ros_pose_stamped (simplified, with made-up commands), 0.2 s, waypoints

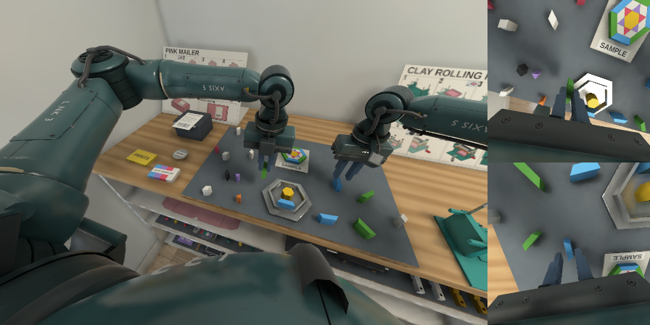R 488 -142 65, 0 0 -100, -17 99 0, 24. L 419 72 97, 0 0 -100, 11 -99 0, 11. Base. Camera 106 27 418, 67 23 -70, 33 -95 0
right_pose: {position: {x: 0.4883, y: -0.1417, z: 0.0649}, orientation: {x: 0.084, y: -0.996, z: -0.001, w: 0.001}}
right_gripper: {position: 0.0237}
left_pose: {position: {x: 0.4188, y: 0.0725, z: 0.0971}, orientation: {x: 0.998, y: 0.057, z: 0.001, w: 0.002}}
left_gripper: {position: 0.0112}
base: {forward: 0.0000, left: 0.0000, turn_left: 0.000}

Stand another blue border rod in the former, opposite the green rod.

left_pose: {position: {x: 0.4013, y: 0.0558, z: 0.0971}, orientation: {x: 0.991, y: 0.135, z: 0.002, w: 0.001}}
left_gripper: {position: 0.0100}
